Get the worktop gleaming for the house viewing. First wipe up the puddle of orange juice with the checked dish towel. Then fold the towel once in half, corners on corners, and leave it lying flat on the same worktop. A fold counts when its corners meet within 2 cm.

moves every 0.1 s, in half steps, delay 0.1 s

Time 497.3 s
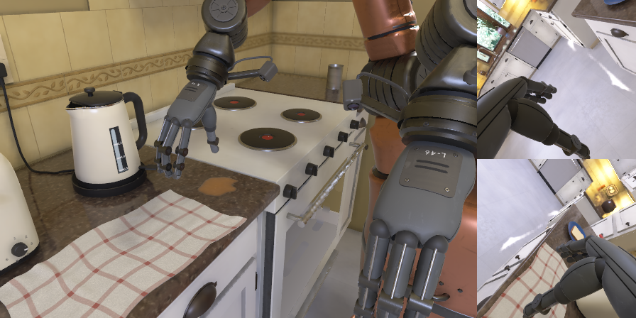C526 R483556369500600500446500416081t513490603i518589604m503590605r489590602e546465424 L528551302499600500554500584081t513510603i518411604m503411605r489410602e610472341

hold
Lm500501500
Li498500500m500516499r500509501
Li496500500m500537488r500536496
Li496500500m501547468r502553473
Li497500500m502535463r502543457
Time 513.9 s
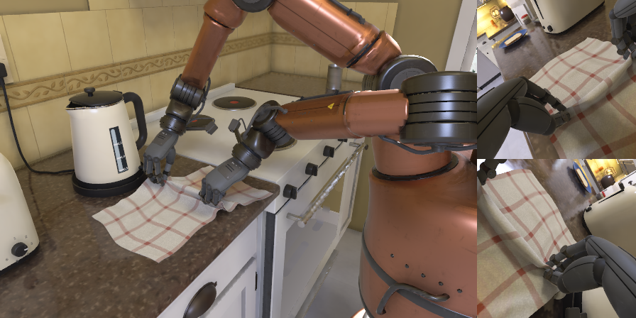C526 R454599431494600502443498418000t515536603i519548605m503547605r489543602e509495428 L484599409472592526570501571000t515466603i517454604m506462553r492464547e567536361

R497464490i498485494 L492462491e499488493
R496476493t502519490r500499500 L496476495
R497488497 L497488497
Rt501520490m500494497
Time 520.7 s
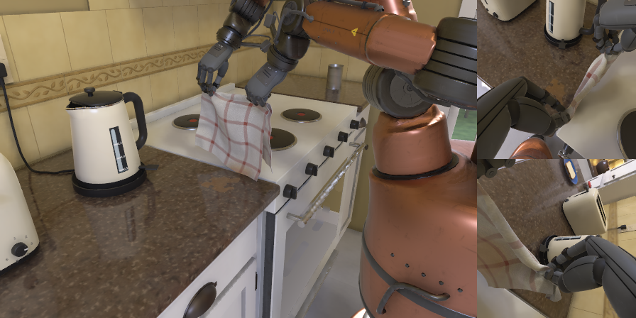C526 R483556465485596522434507425000t512537603i516547605m503544604r489540602e548465432 L513555446510572569577451541000t513466603i514453604m506462553r492463546e569519358

hold
hold
R496506493499498498500 L496508493497500503500
R489516483496498498500 L492516484495498507500
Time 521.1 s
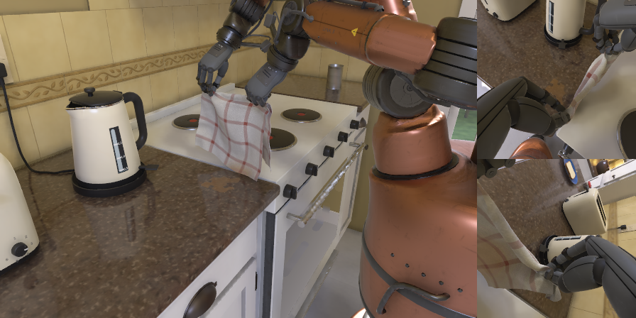C526 R483556465485596522434507425000t512537603i516547605m503544604r489540602e548465432 L513556446509572569577451541000t513466603i514453604m506462553r492463546e569519358

R480530470495496497500 L483528467493496511500
R474542456495496497500 L477540457492496512500
R471548449492494496500 L474548449490496516500e499518470
R468552446492494496500 L472552448488494517500
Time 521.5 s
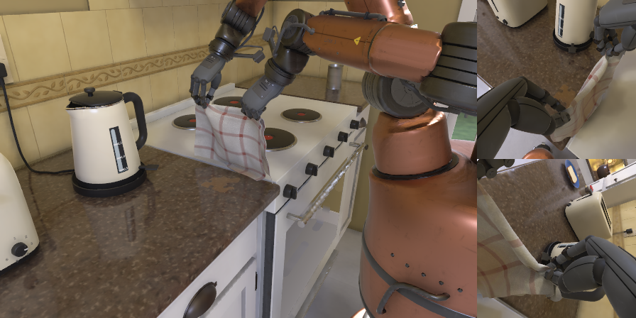C526 R479563458487598518436506423000t512537603i516547605m503544604r489540602e542468431 L508563438502576565579460545000t513466603i514453604m506462553r492463546e569520354

R467556447492494496500 L471556449488494517500
R468558449492494496500 L471560449488494517500
R468560451492494496500 L471562449488494517500
R467562450495494497500 L471562452488494517500e499530483
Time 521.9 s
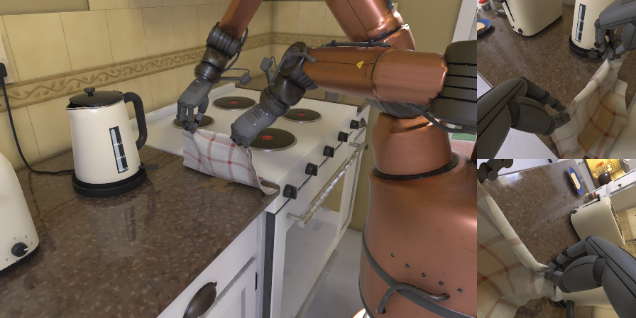C526 R473574448489599512440503420000t512537603i516547605m503544604r489540602e531474430 L502574428490580559581473551000t513466603i514453604m506462553r492463546e570524348

R467560450495496497500e444542482 L471560452487494516500e499532483
R468556449495496497500 L471556449487496516500
R464542447496496498500 L467542447489496515500
R464530444496496498500 L464530444492496512500
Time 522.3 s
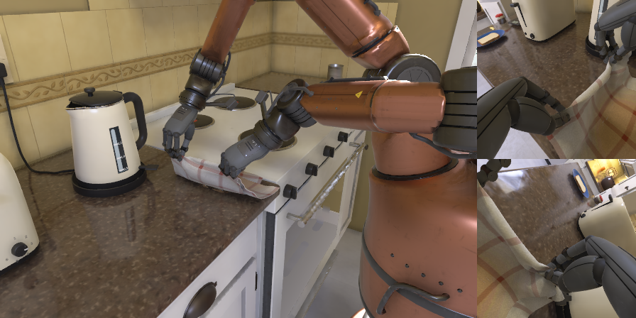C526 R465587437492599507443501418000t512537603i516547605m503544604r489540602e519482427 L495587417478584550582488556000t513466603i514453604m506462553r492463546e570530345

R462516441 L465516441493496511500
R461506439497500500500 L462508438492496509500
R459502438 L462504438492496509500
R461504436497498500500 L461504436492496509500
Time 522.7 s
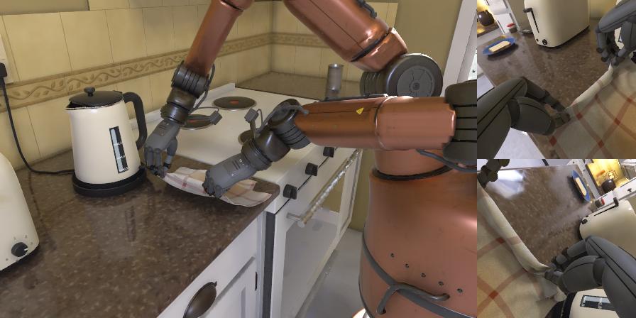C526 R456591422493600504444499417000t512537603i516547605m503544604r489540602e514487422 L486591403469584544581499559000t513466603i514453604m506462553r492463546e570533341

R461504436 L462504438492496509500
R459504438 L462506438492496509500
R461506439 L462508438495496509500e503518487
R461508439499498498500 L462510438492496509500e504520489
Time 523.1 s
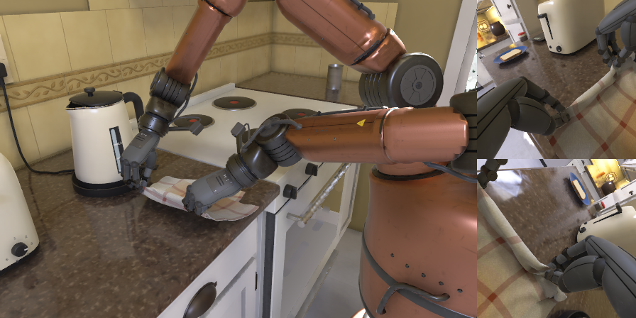C526 R447593409493600503445499417000t512537603i516547605m503544604r489540602e511490417 L477593389462584538579507561000t513466603i514453604m506462553r492463546e571534338

R462516441 L465518441492496509500e501524494
R463526445 L467526447492498509500e499528498
R467534450 L469534450492498509500
R472534456 L473536455492496509500
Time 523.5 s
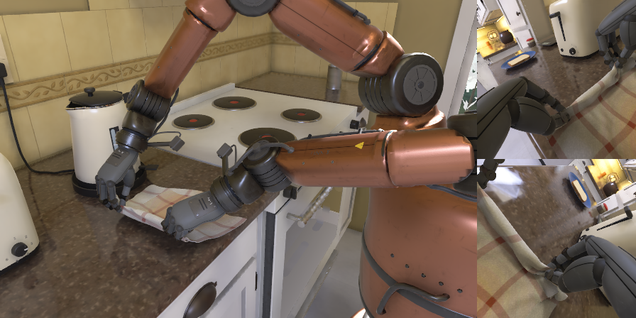C526 R439597396494600502446499416000t512537603i516547605m503544604r489540602e506496411 L469597377456584533577516562000t513466603i514453604m506462553r492463546e571539337

R479524465 L479526468494496508500
R487516477 L488518479497498505500
R494508489
L500502497
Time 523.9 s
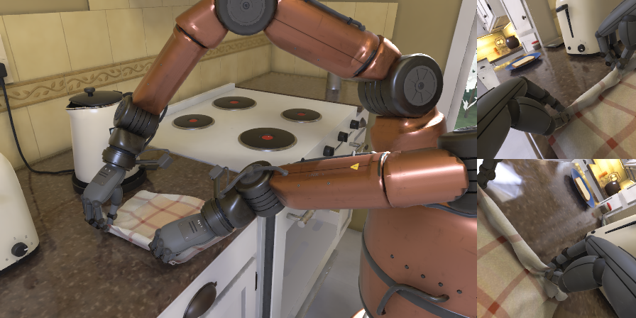C526 R435602390494600502446499416000t512537603i516547605m503544604r489540602e503503407 L465603370452583529575522563000t513466603i514453604m506462553r492463546e571545338

hold
hold
hold
L500498500
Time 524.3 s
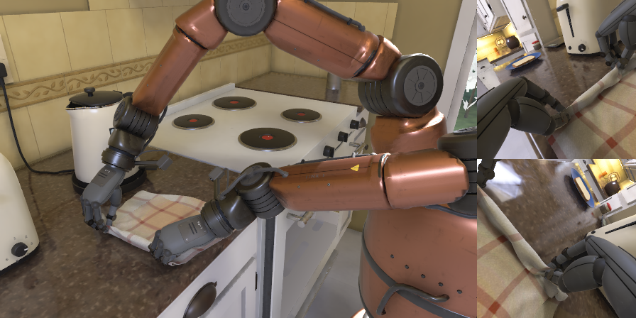C526 R435602390494600502446499416000t512537603i516547605m503544604r489540602e503503406 L465603370452583529575522563000t513466603i514453604m506462553r492463546e571545338

Lt500494498i501506498r500501501
Lt500504500i500497500m500501503r500501504
Lt499514501i499488501m500501506r500502507
Lt499518501i499484501r500501506
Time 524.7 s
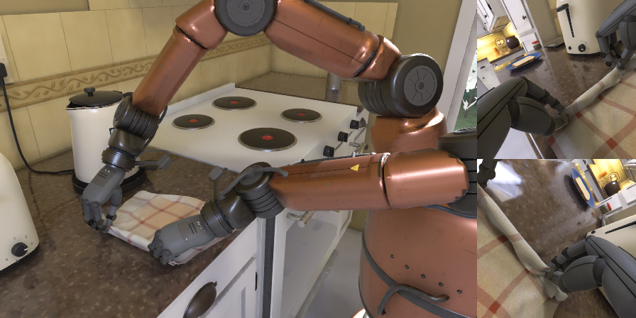C526 R435602390494600502446499416000t512537603i516547605m503544604r489540602e503503406 L465603370452583529575522563000t513467603i514452604m506463555r492464549e571545338

Lr500501505
Lm500500502r500501503
Lm500500504
hold
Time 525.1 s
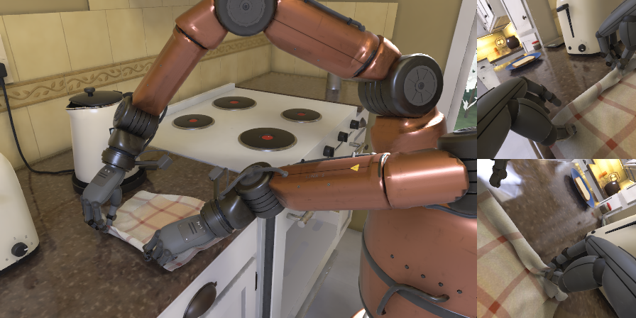C526 R435602390494600502446499416000t512537603i516547605m503544604r489540602e503503406 L465602370452583529575522563020t512483604i513438605m506464559r492466555e571545338

hold
hold
L500494500
L500482500
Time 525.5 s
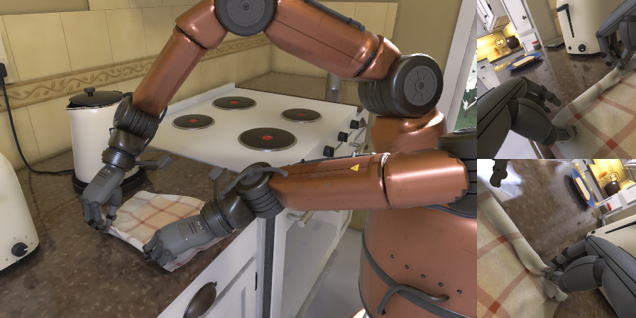C526 R435602390494600502446499416000t512537603i516547605m503544604r489540602e503503406 L465602370452583529575522563021t512484604i513437605m506464562r492466555e571545338

L507470505499500498500
L516462513501498494500
L532464526501496489500
L547476542499494483500
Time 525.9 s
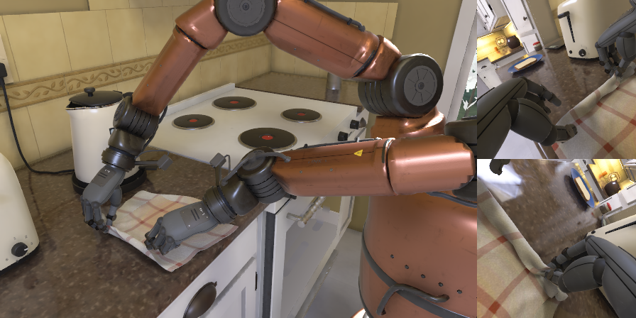C526 R435602390494600502446499416000t512537603i516547605m503544604r489540602e503503406 L467596372454584529575520564022t512484604i513437605m506464562r492466555e571541337

L557494551501494479500t501495500i500504500
L561510556502496477500
L560520551501496479500t500495500
L556524547500496482500t500496500i500504500
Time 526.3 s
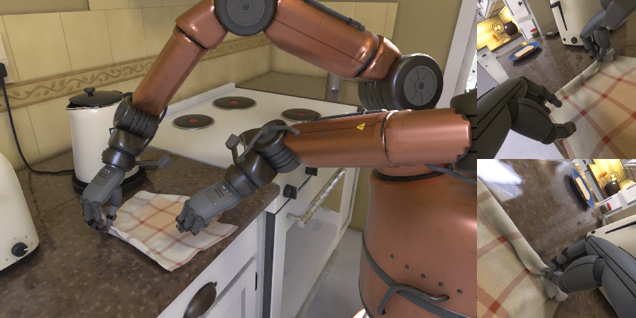C526 R435602390494600502446499416000t512537603i516547605m503544604r489540602e503503406 L480596382466590528574508566016t513480604i513440605m506464562r492466555e571534338

L545522538501496486500e496504511
L530516527500498490500t500497500i500504500e496510508
L517510514i500502500e498508504
L508504506500500497500t500490498i501509498m500500498r500500498e498500504
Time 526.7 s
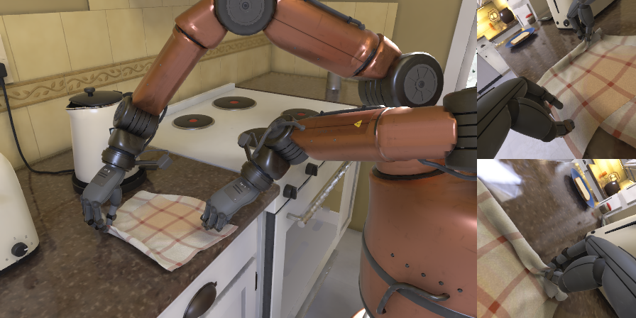C526 R435602390494600502446499416000t512537603i516547605m503544604r489540602e502503406 L488601389473593527573501568010t513477604i513444605m506464562r492466555e570534340

Lt500497499i500503499m499500500r500499500
Lt501490497i502510497m500500498r500500499
Lt500505501i499496501m500500501r500500501
Li499495502
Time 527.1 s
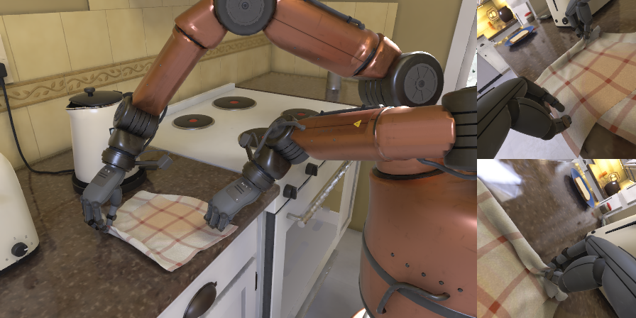C526 R435602390494600502446499416000t512537603i516547605m503544604r489540602e502503406 L489601390474593527573501568000t513469602i514452603m505464561r492466555e570534341

L500502500
L500506500
L500514500
L500522500
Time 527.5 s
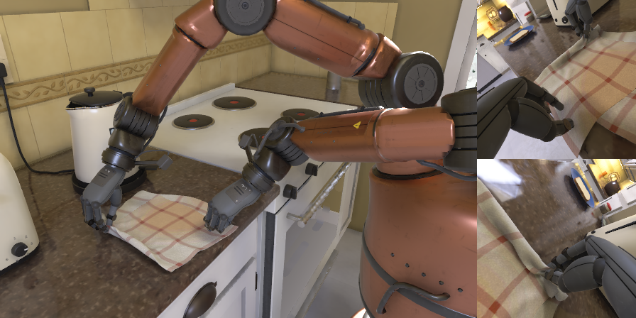C526 R435602390494600502446499416000t512537603i516547605m503544604r489540602e502503406 L489602390474593527573501568009t513476604i513446605m505464562r492466555e570535341

L501522502
L501518502
L501510502500498500500
L501508507500496500500
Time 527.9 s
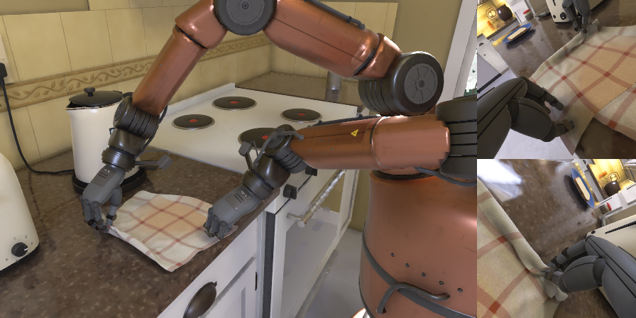C526 R435602390494600502446499416000t512537603i516547605m503544604r489540602e502503406 L489605390474593527573501568009t513476604i513446605m505464562r492466555e570537341

L501508517500492500500
L500508526500488500500t500500501
L501508530499486498500
L503508532500486497500t499502501
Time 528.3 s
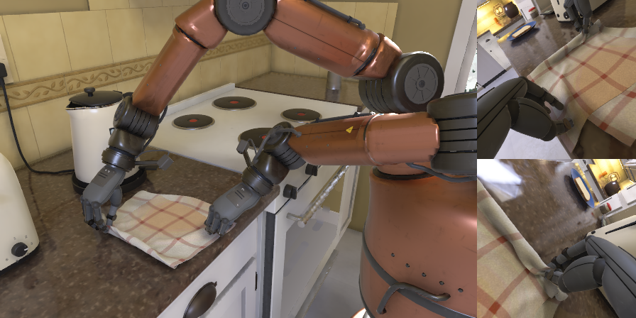C526 R435602390494600502446499416000t512537603i516547605m503544604r489540602e502503406 L489605393471593525568502573007t513474604i513445605m505464562r492466555e569537345

L501508530502488499500
R500500500 L500508528500488500500t499504501i499500500
L499508527499490498500t499505501
L501508523500490497500t499506501
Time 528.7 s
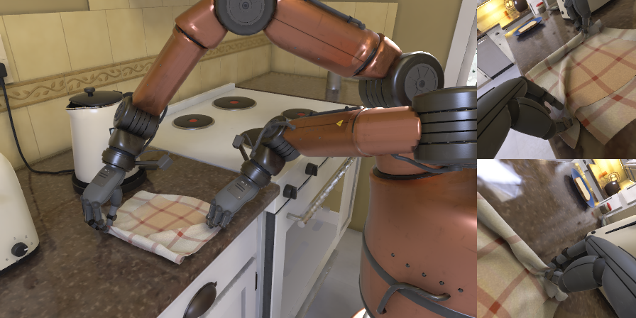C526 R435602390494600502446499416000t512537603i516547605m503544604r489540602e502503406 L488605398469593522561501579006t513473604i512445605m505464562r492466555e567538353

L501508517
L502508509500498500500t500506501
Lt500506501
hold
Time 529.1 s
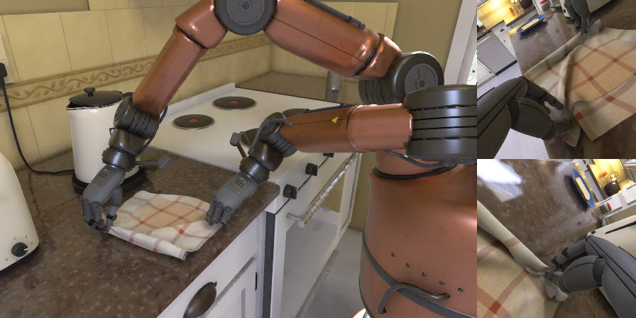C526 R435602390494600502446499416000t512537603i516547605m503544604r489540602e502503406 L488605400469593521558501581008t513474604i512445605m505464562r492466555e567539357

Lt499506501
Lt499506501
hold
Lt499507501
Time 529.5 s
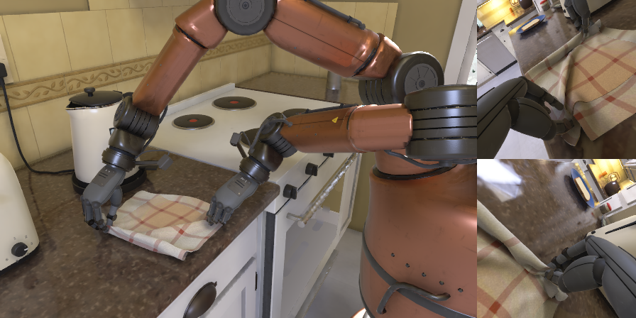C526 R435602390494600502446499416000t512537603i516547605m503544604r489540602e502503406 L488605400468593521558501581008t513475604i512445605m505464562r492466555e567539357

hold
Rt503516492i501487495m501496498r500502500
Rt501502498i501499498m501506500r499510501
Rt500484501i501512500m500514501r499520501
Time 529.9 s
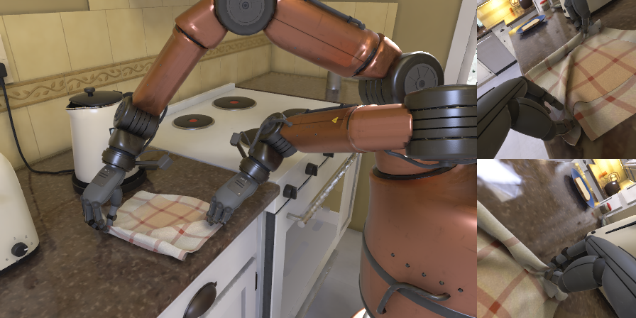C526 R435602390494600502446499416000t513537603i517547605m503545604r489541602e502503406 L488605400468593521558501581009t513476604i513445605m505464562r492466555e567539357

Rt499478502i500516500m500517501r500522501 Lt498506501i500500499
Rt500479502i500515501m500514501r501513499
Rt500489501i500507500r501506499
Rm500503500 Li500500501
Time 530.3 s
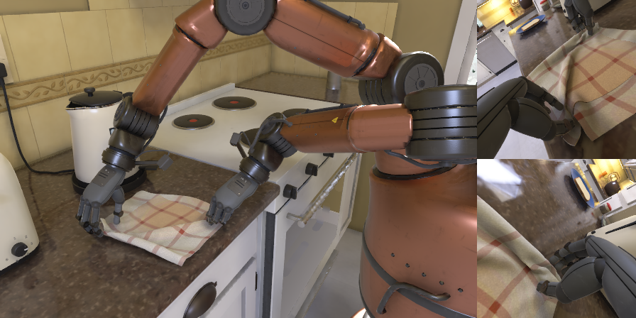C526 R435602390494600502446499416033t513517604i517563605m503562605r489563603e502503406 L488605400469593521558501581009t513476604i513446605m505464562r492466555e567539357

hold
hold
hold
hold
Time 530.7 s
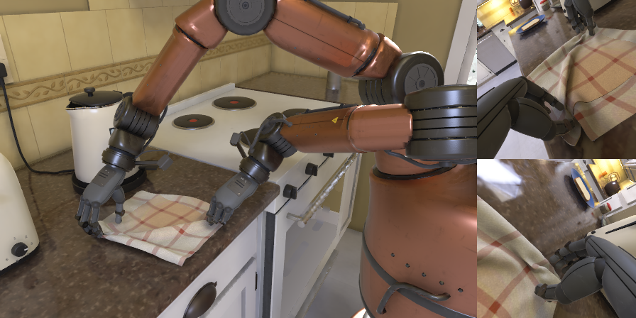C526 R435602390494600502446499416037t513514605i517564605m503564605r490564603e502503406 L488605400469593521558501581009t513476604i513446606m505464562r492466555e567539357

Lt497506501i500499500
R500494500 L503504503500502500500
R500482500 L503494503500506500500
R504470505t500506500i500490500m500490500r500494500 L500480503501512502500t499497500i500505500
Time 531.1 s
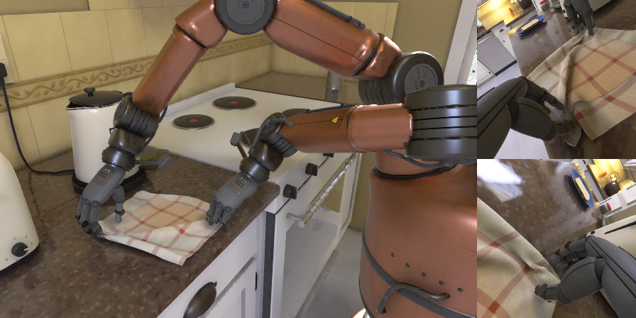C526 R435602390494600502446499416037t513514605i517564605m503564605r490564603e502503406 L488605400469593522559501581011t513477605i513445606m505464562r492466555e567539356

R509460514 L498464504504518505500t501492500e503482472
R519462526501500502500t500506500i500495500m500495500r500494500 L496462511505524506500i500505500e505486468
R530474540501500504500t500505500i500497500m500497500r500494500 L492474519507530505500t501493498i501506498
R539488551502500506500t500505500 L489486527507534505500t502485495i503515495m500500498r500500498
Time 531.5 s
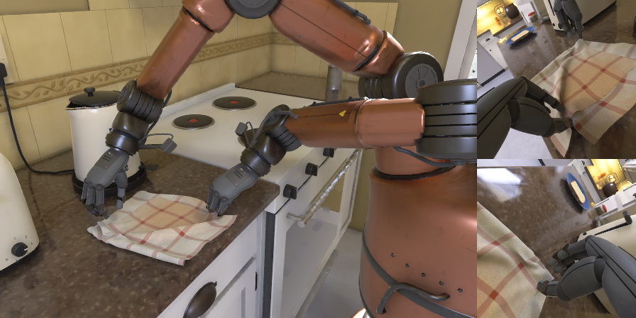C526 R438594393493600503446499416022t513521605i517555605m503556605r490558603e506497408 L487599403470591529570501571003t512472605i513450606m505464562r492466555e568536351

R544498560t500505498i500496499m500497499 L489494530508534506500t500499500i500500501m499500500r500500501
R547506560503500503500t500502500i500499500m500499500e514482527 L490502532508534506500i499495502r500500501
R545512561503500503500 L490508529508534506500m500500501r500500501
R543520558 L489510527507534505500
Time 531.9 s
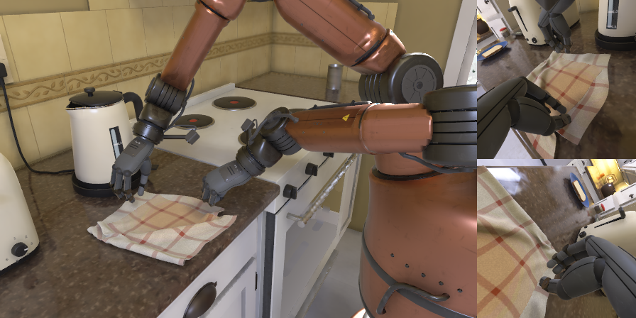C526 R447595406490599505446498416015t513525604i517553605m503553605r490554603e510491415 L485598410475588540586501551000t513469604i514452606m505464562r492466556e568536348

R540528555 L491512523508532504500
R534528545500500500500 L492512519508526504500
R525520531 L495510512505518503500
R514510517 L497506505503510500500
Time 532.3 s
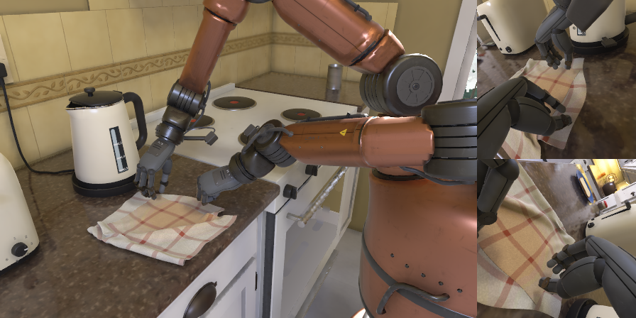C526 R454600417489599505446498416016t513525605i517553605m503554605r490554603e510491420 L483601415482585549595501532000t513470605i513451606m505463562r492466556e568540347

L498502501
hold
R500500500
hold
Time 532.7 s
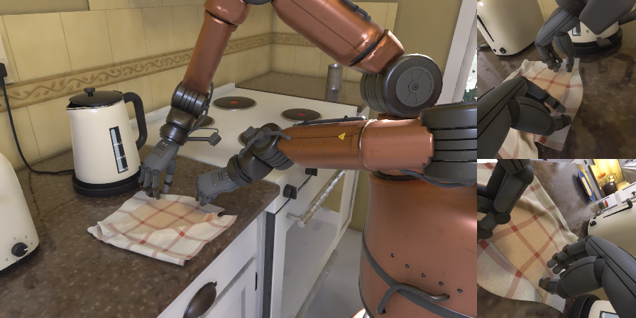C526 R455601418489599505446498416016t513525605i517553605m503554605r490554603e510492421 L483602415484585551596501529000t513470605i513451606m505463562r492466556e568541347

R499502498 L500502500
R499506496 L502506499
R498512494 L502514499
R496518493 L500520497
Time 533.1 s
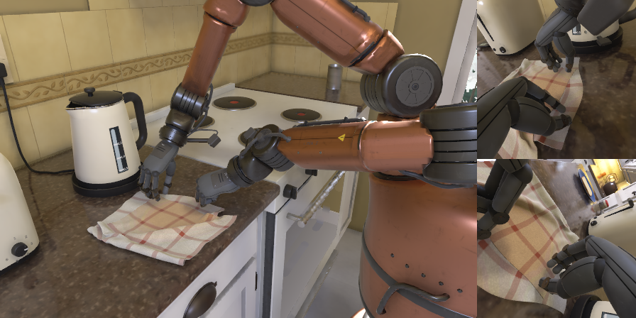C526 R455602418489599505446498416016t513525605i517553605m503554605r490554603e509493421 L483602415484585551596501529000t513470605i513451606m505463562r492466556e568541347

R495520491 L500522497
R495516494 L500516497
R496508498 L500508497
R493504504 L500508500
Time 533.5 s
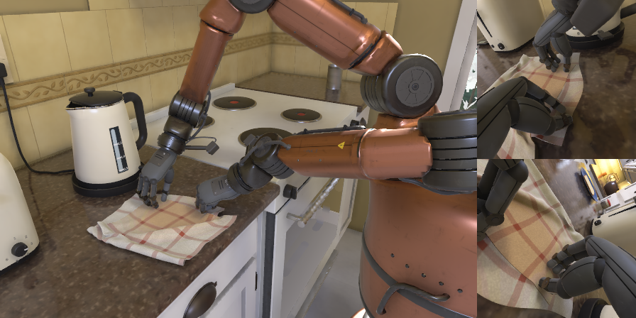C526 R454605416489599505446498416016t513525605i517553605m503554605r490554603e507495421 L483606414484585551596501529000t514470605i513451606m505463562r492466556e569543347

R487504506i500501500
R482504510 Lt498500500
R477504513
R476504515t499500500 Lt497500500
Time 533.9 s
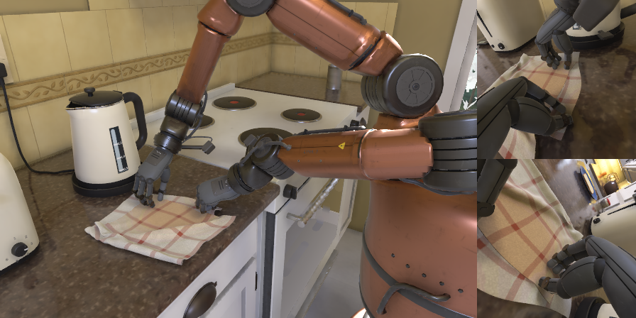C526 R451605417489599505446498416016t514525605i517553605m503554605r490554603e506497421 L483606414484584551596501529000t514470605i514451606m505463562r492466556e569544347

R482504512
Rt498500500 Li499500499
Lt496500499
hold
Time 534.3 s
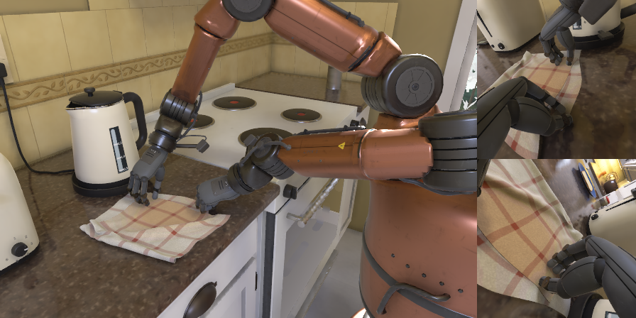C526 R449605419489599505446498416016t513525605i517554605m503554605r490554603e505499421 L483606414484584551596501529000t514470605i513451605m505463562r492466556e569544347

hold
Li500500501
L500502500t495500500
R500502500 L500494500t497499500
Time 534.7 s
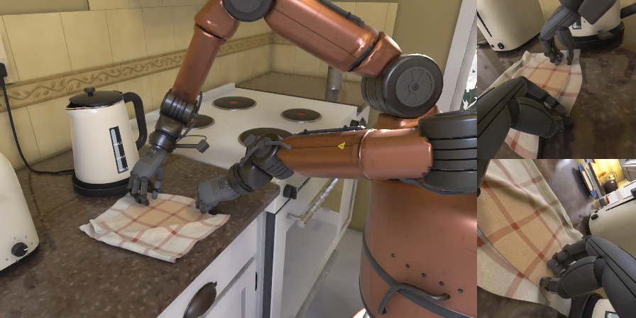C526 R449605419489599505446498416015t512526604i517554605m503554605r490554603e505499421 L483606414484584551596501529000t514470604i513452605m505463562r492466556e568544347

R502502499t499499500 L493486501500502500500t500492498i501507497m500500499r500500499
L483480504502506499500t501500501i500500499m499500500r500501500
L469484507505510496500t501502501i500498501m500500501r500500501
Ri501501501 L458494511507514496500m500500501r500500501
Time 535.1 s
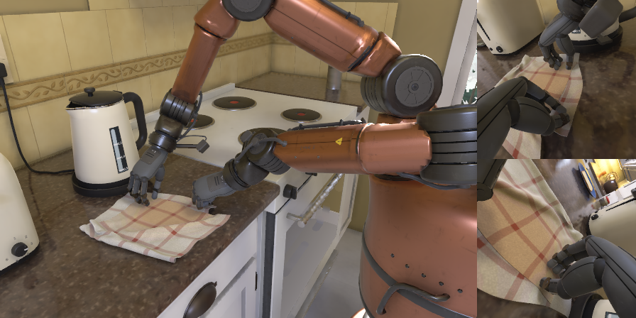C526 R449605419489599505446498416016t512525604i517553605m503554605r490554603e505498421 L481603415486584552596499526000t512467604i514454604m505463562r492467555e568542348

L461506509509512498500
Rt500499500 L475520505
Rt501499500i500501500 L490524500502504499500
L497520503500502500500
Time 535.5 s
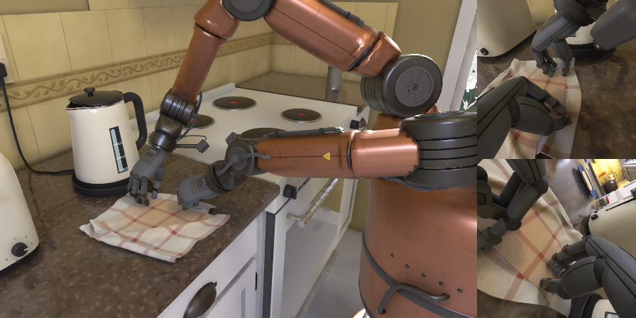C526 R449605419489599505446498416016t512525604i518553606m503554605r490554603e506498421 L474605417492582557598497520000t512470605i514451606m505463563r492466556e567547356

L500514500
L504514499i499498500
Rt501500500i500501500 L510514497e501492489
L518514490e501484479
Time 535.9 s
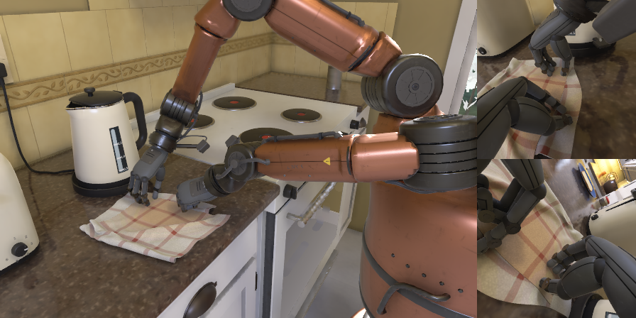C526 R449605419489599505446498416016t512524604i518553605m503554605r490554603e505498421 L474606417491582557598497519000t514470605i514452606m505463563r492466556e568549357

L523514487e503486472
Ri500501500 L526514484i499500499e504482471
L523514487t499501500
Lt498501499
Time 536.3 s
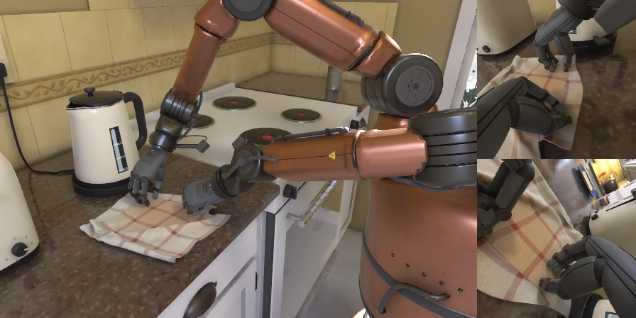C526 R449605419489599505446498416017t513525604i518554605m503554605r490554603e505498421 L478606414491581557598498519000t514469604i514450605m505463563r492466556e568545352

Li499501500
Lt499497499i500502499m500500499r500500499
Lt500490497i501509497m500500498r500500498
R500500500t500501500 Lt502483494i503516493m500500497r500500497
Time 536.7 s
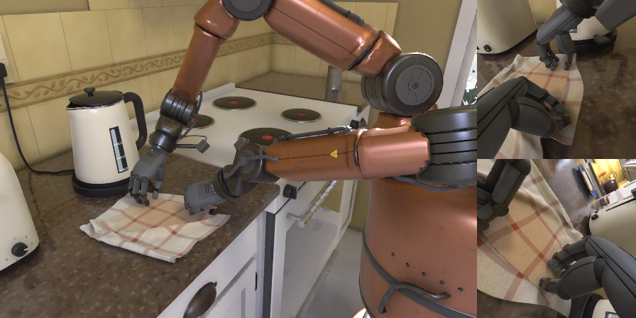C526 R449605419489599505446498416016t513525604i518554605m503554605r490554603e505498421 L478606414491582557598498519000t513468603i514451605m505463562r492466556e568544350

R498498501 L500510500t501479491i503519491
R495498504 Lt500484493i502514493m500500497r500500498
R489498506 Lt500485494i501513494r500500498
R485498507i500499500 Lt500487494i501511495m500500497r500500498
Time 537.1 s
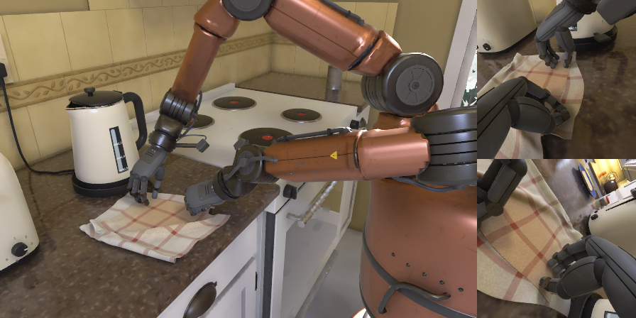C526 R448605419489599505446498416016t513526604i518554605m503554605r490554603e505498421 L478606414491582557598497519000t515463602i515456603m505463559r492466553e568544351

R484500508t500499500 Lt498503501i499496501m500500504r500500503
R486500509 L500508500t498497499i500501500m500500503r500500502
R488500507 Lt499493498i500506498m500500499r500499499
R491500505 Lt499493497i500506498m500500497r500500498
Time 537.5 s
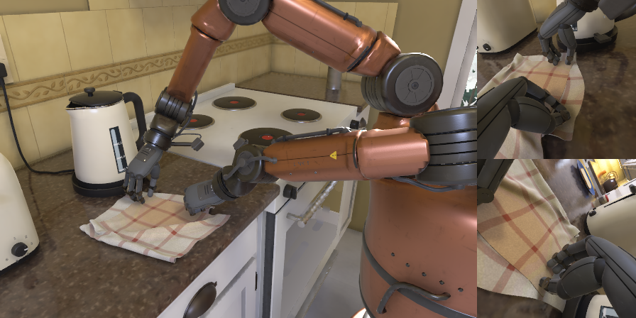C526 R445605421489599505446498416016t513525604i518554605m503554605r490554603e504500421 L478606414491582557598497519000t515464603i515455604m505463561r492466554e568544351

Lt499494498i500505498r500500498
Lt498496498i500503499m500500497r500500498
Lt498497499i500501500r500500498
Lt498498499r500500498
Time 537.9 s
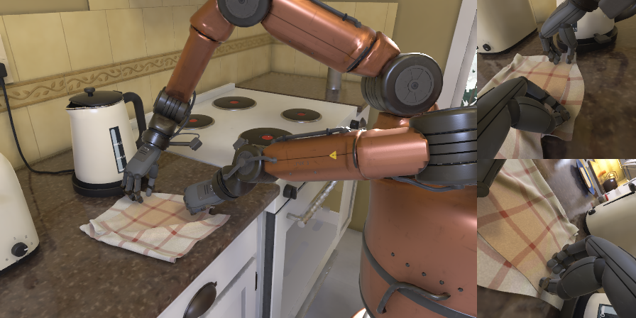C526 R445605421489599505446498416016t513525604i518553605m503554605r490554603e504501421 L478606414491582557598497519000t515464603i514455603m505463557r492466551e568544351

R500496500t500488500i500512500m500512500r500509500 Li500500501m500499498r500499498
R500488500 Lt499499500i500499500m500500499r500499499
R510484500502500499500r500510499 Lr500499500
R524484498506500498500 Lt498500500i499498500m500500502r500500501
